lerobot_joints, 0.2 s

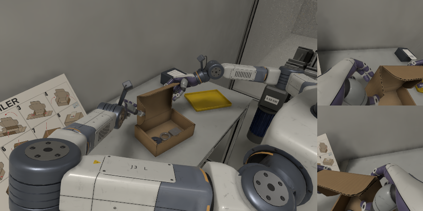R joints 69 54 -73 104 87 -35 62, 584 -96 160, -11 81 -58, 99 6 -11, 39, tips 15 18 124, 24 72 125, 6 73 125, -10 40 66, -21 39 60. L joints 104 51 -120 106 89 -11 76, 580 82 160, -8 -82 -57, -99 3 10, 41, tips 15 -20 124, 24 -78 125, 6 -73 125, -10 -40 66, -22 -39 59. Torso joints 687. Base. Camera 32 507 675, 59 -57 -57, -66 -75 7
{"right_j1.pos": 68.6, "right_j2.pos": 54.4, "right_j3.pos": -73.1, "right_j4.pos": 103.9, "right_j5.pos": 86.6, "right_j6.pos": -34.5, "right_j7.pos": 61.7, "right_grip.pos": 41, "right_thumb_x.pos": 14.7, "right_thumb_y.pos": 18.4, "right_thumb_z.pos": 124.2, "right_index_x.pos": 24.1, "right_index_y.pos": 72.5, "right_index_z.pos": 125.4, "right_middle_x.pos": 6.4, "right_middle_y.pos": 72.8, "right_middle_z.pos": 125.2, "right_ring_x.pos": -10.0, "right_ring_y.pos": 40.3, "right_ring_z.pos": 66.0, "right_little_x.pos": -21.4, "right_little_y.pos": 38.8, "right_little_z.pos": 59.5, "left_j1.pos": 103.6, "left_j2.pos": 51.1, "left_j3.pos": -119.6, "left_j4.pos": 106.3, "left_j5.pos": 89.5, "left_j6.pos": -10.7, "left_j7.pos": 76.4, "left_grip.pos": 42, "left_thumb_x.pos": 14.7, "left_thumb_y.pos": -19.8, "left_thumb_z.pos": 124.3, "left_index_x.pos": 24.1, "left_index_y.pos": -77.7, "left_index_z.pos": 125.3, "left_middle_x.pos": 6.5, "left_middle_y.pos": -72.9, "left_middle_z.pos": 125.2, "left_ring_x.pos": -9.8, "left_ring_y.pos": -40.5, "left_ring_z.pos": 65.8, "left_little_x.pos": -21.6, "left_little_y.pos": -39.2, "left_little_z.pos": 59.2, "t1.pos": 686.5, "forward.pos": 0.0, "left.pos": 0.0, "turn_left.pos": 0.0}

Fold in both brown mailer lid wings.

{"right_j1.pos": 69.0, "right_j2.pos": 53.0, "right_j3.pos": -73.4, "right_j4.pos": 103.6, "right_j5.pos": 84.9, "right_j6.pos": -34.8, "right_j7.pos": 63.6, "right_grip.pos": 37, "right_thumb_x.pos": 14.7, "right_thumb_y.pos": 17.4, "right_thumb_z.pos": 124.2, "right_index_x.pos": 24.1, "right_index_y.pos": 67.5, "right_index_z.pos": 125.4, "right_middle_x.pos": 6.4, "right_middle_y.pos": 67.8, "right_middle_z.pos": 125.2, "right_ring_x.pos": -10.0, "right_ring_y.pos": 40.3, "right_ring_z.pos": 66.1, "right_little_x.pos": -21.0, "right_little_y.pos": 39.1, "right_little_z.pos": 59.6, "left_j1.pos": 103.6, "left_j2.pos": 49.5, "left_j3.pos": -119.5, "left_j4.pos": 105.7, "left_j5.pos": 86.1, "left_j6.pos": -10.6, "left_j7.pos": 80.5, "left_grip.pos": 39, "left_thumb_x.pos": 14.7, "left_thumb_y.pos": -18.8, "left_thumb_z.pos": 124.3, "left_index_x.pos": 24.5, "left_index_y.pos": -76.6, "left_index_z.pos": 125.3, "left_middle_x.pos": 6.5, "left_middle_y.pos": -67.9, "left_middle_z.pos": 125.2, "left_ring_x.pos": -9.8, "left_ring_y.pos": -40.5, "left_ring_z.pos": 65.6, "left_little_x.pos": -21.4, "left_little_y.pos": -39.3, "left_little_z.pos": 59.2, "t1.pos": 686.6, "forward.pos": 0.0, "left.pos": 0.0, "turn_left.pos": 0.0}
